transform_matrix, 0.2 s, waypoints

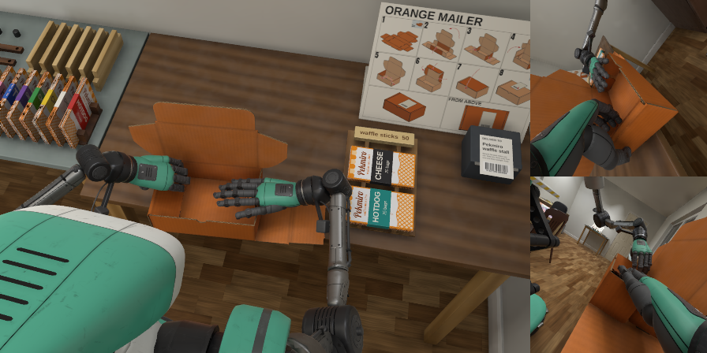R 474 -107 769, -17 45 -88, -5 89 46, 30, tips 56 104 75, 27 144 97, 4 153 102, -18 145 97, -40 122 87. L 499 107 811, 41 3 -91, -9 100 -1, 45, tips 15 -19 124, 21 -77 125, 4 -79 125, -12 -77 122, -27 -78 109. Base. Camera -77 -252 1890, 51 11 -85, 20 -98 -1
right matrix: -0.984 -0.047 -0.172 0.474 -0.121 0.885 0.449 -0.107 0.131 0.462 -0.877 0.769; gripper: 0.030; thumb: 0.056 0.104 0.075; index: 0.027 0.144 0.097; middle: 0.004 0.153 0.102; ring: -0.018 0.145 0.097; little: -0.040 0.122 0.087
left matrix: -0.905 -0.094 0.414 0.499 -0.090 0.996 0.029 0.107 -0.415 -0.010 -0.910 0.811; gripper: 0.045; thumb: 0.015 -0.019 0.124; index: 0.021 -0.077 0.125; middle: 0.004 -0.079 0.125; ring: -0.012 -0.077 0.122; little: -0.027 -0.078 0.109
base: 0.000 0.000 0.000

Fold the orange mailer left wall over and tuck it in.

right matrix: -0.982 -0.038 -0.185 0.474 -0.118 0.887 0.446 -0.107 0.148 0.460 -0.876 0.761; thumb: 0.055 0.104 0.075; little: -0.040 0.123 0.084
left matrix: -0.903 -0.105 0.416 0.501 -0.081 0.994 0.075 0.113 -0.422 0.034 -0.906 0.796; gripper: 0.038; thumb: 0.015 -0.023 0.124; index: 0.021 -0.073 0.125; middle: 0.004 -0.077 0.125; ring: -0.012 -0.072 0.122; little: -0.027 -0.075 0.109
